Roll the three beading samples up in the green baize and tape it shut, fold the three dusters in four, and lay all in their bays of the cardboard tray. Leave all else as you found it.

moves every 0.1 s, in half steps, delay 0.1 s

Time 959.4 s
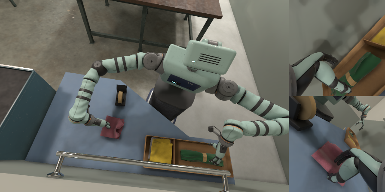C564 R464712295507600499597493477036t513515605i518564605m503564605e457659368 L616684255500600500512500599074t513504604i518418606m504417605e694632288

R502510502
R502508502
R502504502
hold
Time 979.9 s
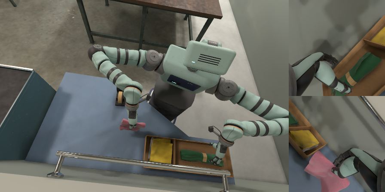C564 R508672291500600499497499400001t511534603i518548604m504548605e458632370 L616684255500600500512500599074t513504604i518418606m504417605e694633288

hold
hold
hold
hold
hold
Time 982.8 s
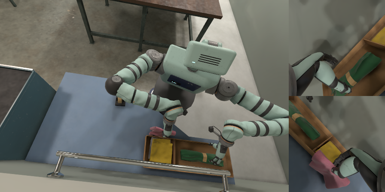C564 R554686283502598518488518402001t511534603i518548604m504548605e485630324 L616684255500600500512500599074t513504604i518418606m504417605e694633288

R496516464
R494516464
R493516466e507532489
R495514466e507532489
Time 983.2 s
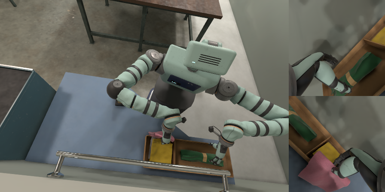C564 R553690274502598518488518402001t511534603i518548604m504548605e487636321 L616684255500600500512500599074t513504604i518418606m504417605e694633288

R496514464
R496516464
R496516464
R493516466
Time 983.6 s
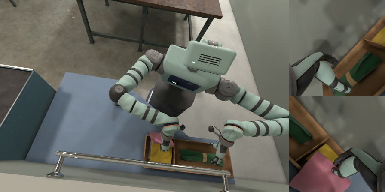C564 R552694266502598518488518402001t511534603i518548604m504548605e489641319 L616684255500600500512500599074t513504604i518418606m504417605e694633288

R493516466496502499500
R495516466494500501500
R495516468494500501500
R495516466492500500500
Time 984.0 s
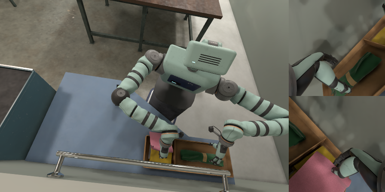C564 R551699257502599516488516402001t511534603i518548604m504548605e491646317 L616684255500600500512500599074t513504604i518418606m504417605e694633288

R495516468492500500500
R497514477494500501500
R497508485494500501500
R497502493
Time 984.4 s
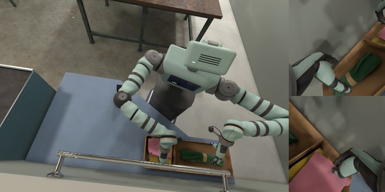C564 R550703250501599511488511401001t511534603i518548604m504548605e493650315 L616684255500600500512500599074t513504604i518418606m504417605e694633288

hold
hold
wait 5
R500498500
R501502496
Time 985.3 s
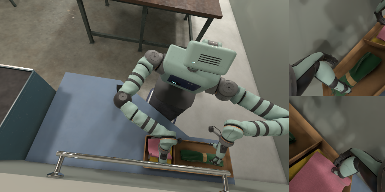C564 R550703250501599510488510401001t511534603i518548604m504548605e493651315 L616684255500600500512500599074t513504604i518418606m504417605e694633288

R502506490
R503506488
R503508488
R503508488
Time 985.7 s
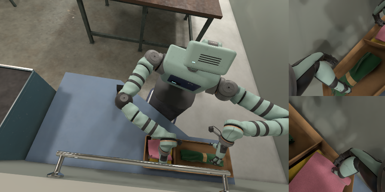C564 R551705247501599510488510401001t511534603i518548604m504548605e495652314 L616684255500600500512500599074t513504604i518418606m504417605e694633288

R502508490498500502500
R500508490
R502508492496500499500
R501504496
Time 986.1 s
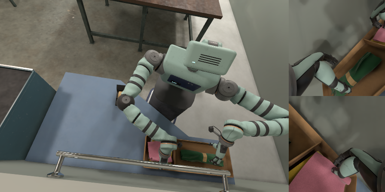C564 R551707244501600510488510401001t511534603i518548604m504548605e498654313 L616684255500600500512500599074t513504604i518418606m504417605e694633288

R500500500
hold
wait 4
R499496504t502507498i500495499m500497499
R499496506498500502500t502498500i500501500m500501500
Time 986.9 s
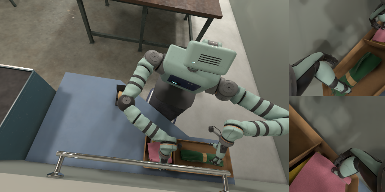C564 R552709243501600508488508401001t511534603i518548604m504548605e498655313 L616684255500600500512500599074t513504604i518418606m504417605e694633288

R499494506t501492501i500504501m500504500
Rt501492502i500504501
R499494504498500500500t500490502i500507501m500506501
R501494506t500495501i500504501m500503501
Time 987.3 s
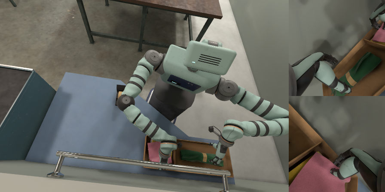C564 R551708244500600507488507401010t513529604i518551605m504551605e498655313 L616684255500600500512500599074t513504604i518418606m504417605e694633288

R501492506t500494500i500506500m500506500
R499490506498500500500t500499500i500501500m500501500
R499486506t500494500i500505500m500506500
R499482506498500500500t500498500i500501500m500502500
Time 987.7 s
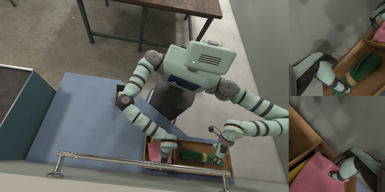C564 R552707244501600506488506401022t512522605i518557605m504557605e497655314 L616684255500600500512500599074t513504604i518418606m504417605e694633288

R499474506498500502500t500493500i500506500m500507500
R500468508496500501500t500499500i500501500m500501500
R499462512t500494500i500506500m500505500
R497460516496500499500m500504500
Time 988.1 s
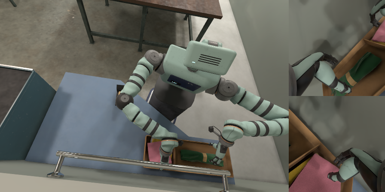C564 R552702245500600504488504401032t512517605i518561606m503562605e496652314 L616684255500600500512500599074t513504604i518418606m504417605e694633288

R493462521496500501500
R492466527496500501500
R490474525
R494482519
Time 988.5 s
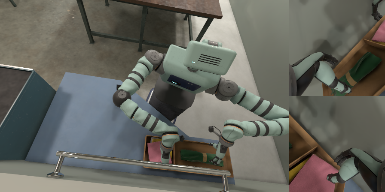C564 R551695249500600500488500401040t512513605i518565606m503566605e492647316 L616684255500600500512500599074t513504604i518418606m504417605e694633288

R495488511
R499494506500500500500
hold
hold
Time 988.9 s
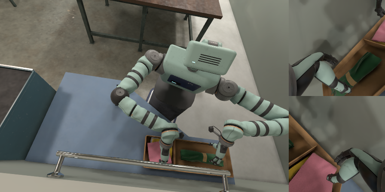C564 R550692252500600500488500401040t512513605i518565606m503566605e490646317 L616684255500600500512500599074t513504604i518418606m504417605e694633288

R498490510t501499500i500501500m500501500 L514492501502500500500
R496482518 L533486499504498499500t500501500i499499500m500499500
R494476527t500496500i500504500m500503500 L549482499506498499500
R495472534t500498500i500502500m500502500 L560482499508496500500i500499500m500499500
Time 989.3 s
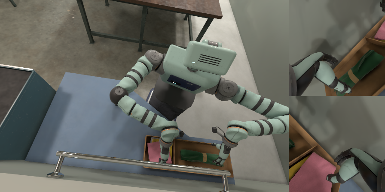C564 R549690254500600500488500401041t513512605i518566606m503567605e489644318 L621682254500600503511497599075t513505604i518417605m504417605e696631292

R492472537t500495500i500505500m500505500 L564482500509496498500
R491474541t500498500i500502500m500502500 L564484500509496498500t500501500i500499500m500499500
R490476543t500494500i500505500m500505500 L564486500511496498500
R488478544t500497500i500502500m500502500 L563486502511496498500m500499500
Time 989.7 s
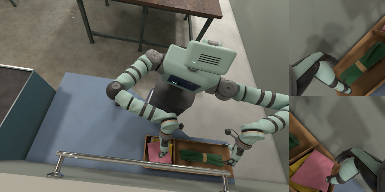C564 R548685262500600500488500401049t513508605i518570606m503570605e485640322 L636679254501600510508490599077t513506604i518416605m504416605e703626306

R488480546t500494500i500506500m500506500 L563488504506496499500e514496546
R489480549t500497500i500503500m500503500 L562490508504496499500
R488480553t500494500i500506500m500506500 L561490510504494499500
R487482557t500496500 L561492512504494499500i500499500m500499500
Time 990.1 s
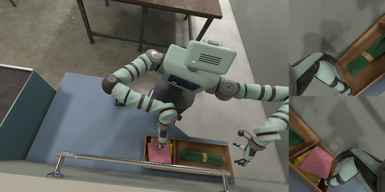C564 R545681272500600499488499401060t512503605i518576606m503576605e480635327 L650677254500599515505485599078t513506604i518415605m504415605e707624319

R485484558t500494500i500505500m500506500 L561490514504496499500
R484484562i500504500 L560492515504494499500t500501500
R483486566t500495500i500505500m500505500 L559494519504494499500
R484488564m500504500 L557494521504496499500e502504537
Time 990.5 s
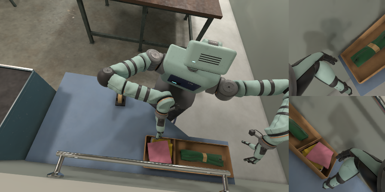C564 R542678286500600499488499401073t512497605i518582606m503582606e475630334 L664676257499598518501482598080t513507604i518414605m504415606e709622331

R488490553t500497500i500502500 L544494516502496498500
R492492537 L530496511502496498500
R494494519 L515496507
hold
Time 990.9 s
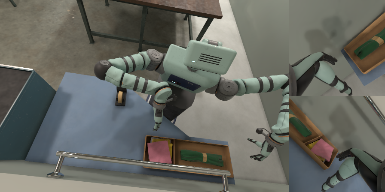C564 R540676295500600500488500401080t512493604i518585606m503585606e471627341 L673676260499598521498479598080t512507604i518414605m504415606e709623339

R500498502
hold
hold
hold
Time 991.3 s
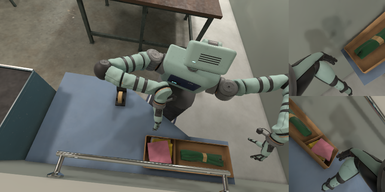C564 R540676295500600500488500401079t512493604i518585606m503585606e471627341 L673676260499598521498479598080t512507604i518414605m504415606e709623339

hold
hold
hold
hold
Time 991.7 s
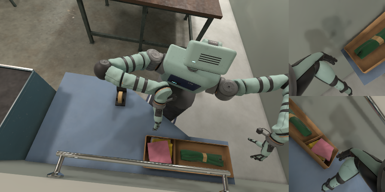C564 R540676296500600500488500401080t512493604i518585606m503585606e471627341 L673676260499598521498479598080t512507604i518414605m504415606e709623339

hold
hold
hold
hold
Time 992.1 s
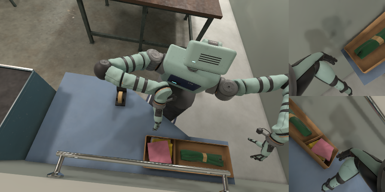C564 R540676296500600500488500401080t512493604i518585606m503585606e471627341 L673676260499598521498479598080t513507604i518414605m504415606e709623339

done
